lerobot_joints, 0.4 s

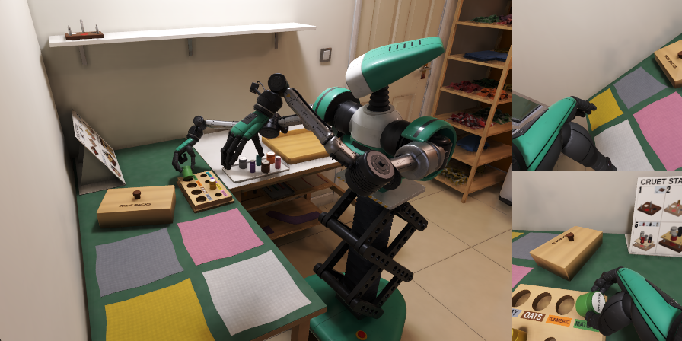R joints 51 53 -3 34 82 -74 -20, 548 -577 82, 7 59 -81, 97 -22 -7, 35, tips 15 24 124, 24 73 125, 6 75 125, -10 41 57, -22 42 51. L joints 97 10 -54 81 48 -107 52, 566 -4 375, 0 1 -100, -100 0 0, 96, tips 15 12 123, 21 -106 124, 4 -106 125, -13 -107 122, -28 -104 102. Torso joints 244. Base. Camera 992 795 815, -45 -76 -47, -86 50 0
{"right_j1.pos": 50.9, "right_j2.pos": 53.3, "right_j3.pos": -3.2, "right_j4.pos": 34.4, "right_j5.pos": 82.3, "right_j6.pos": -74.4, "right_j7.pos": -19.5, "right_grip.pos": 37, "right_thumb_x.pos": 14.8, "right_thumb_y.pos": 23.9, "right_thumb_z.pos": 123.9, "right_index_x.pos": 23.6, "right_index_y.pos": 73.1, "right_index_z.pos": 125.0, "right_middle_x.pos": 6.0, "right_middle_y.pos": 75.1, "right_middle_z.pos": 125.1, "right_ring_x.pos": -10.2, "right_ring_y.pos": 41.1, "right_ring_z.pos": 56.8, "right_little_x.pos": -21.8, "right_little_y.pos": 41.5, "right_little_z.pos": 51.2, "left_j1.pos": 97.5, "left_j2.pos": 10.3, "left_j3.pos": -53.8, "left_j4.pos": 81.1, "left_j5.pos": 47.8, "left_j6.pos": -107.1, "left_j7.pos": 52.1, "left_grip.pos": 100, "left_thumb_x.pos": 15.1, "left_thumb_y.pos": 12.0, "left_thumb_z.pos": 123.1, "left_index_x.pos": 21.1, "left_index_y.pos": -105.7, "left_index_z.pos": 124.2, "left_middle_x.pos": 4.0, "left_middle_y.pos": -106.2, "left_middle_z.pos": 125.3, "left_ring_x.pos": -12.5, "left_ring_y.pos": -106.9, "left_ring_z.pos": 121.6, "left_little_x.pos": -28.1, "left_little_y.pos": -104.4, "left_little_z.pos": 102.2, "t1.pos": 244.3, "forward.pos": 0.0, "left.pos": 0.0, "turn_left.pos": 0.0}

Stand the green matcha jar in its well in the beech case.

{"right_j1.pos": 43.5, "right_j2.pos": 56.0, "right_j3.pos": -2.9, "right_j4.pos": 47.6, "right_j5.pos": 80.1, "right_j6.pos": -71.7, "right_j7.pos": -14.7, "right_grip.pos": 21, "right_thumb_x.pos": 15.8, "right_thumb_y.pos": 36.9, "right_thumb_z.pos": 120.9, "right_index_x.pos": 23.6, "right_index_y.pos": 67.1, "right_index_z.pos": 124.0, "right_middle_x.pos": 6.0, "right_middle_y.pos": 68.1, "right_middle_z.pos": 123.1, "right_ring_x.pos": -10.2, "right_ring_y.pos": 43.1, "right_ring_z.pos": 55.8, "right_little_x.pos": -21.4, "right_little_y.pos": 41.6, "right_little_z.pos": 50.9, "left_j1.pos": 97.4, "left_j2.pos": 10.3, "left_j3.pos": -53.8, "left_j4.pos": 81.2, "left_j5.pos": 47.8, "left_j6.pos": -107.1, "left_j7.pos": 52.1, "left_grip.pos": 100, "left_thumb_x.pos": 15.1, "left_thumb_y.pos": 12.0, "left_thumb_z.pos": 123.1, "left_index_x.pos": 21.1, "left_index_y.pos": -105.7, "left_index_z.pos": 124.2, "left_middle_x.pos": 4.0, "left_middle_y.pos": -106.2, "left_middle_z.pos": 125.3, "left_ring_x.pos": -12.5, "left_ring_y.pos": -106.9, "left_ring_z.pos": 121.6, "left_little_x.pos": -28.1, "left_little_y.pos": -104.4, "left_little_z.pos": 102.2, "t1.pos": 244.3, "forward.pos": 0.0, "left.pos": 0.0, "turn_left.pos": 0.0}
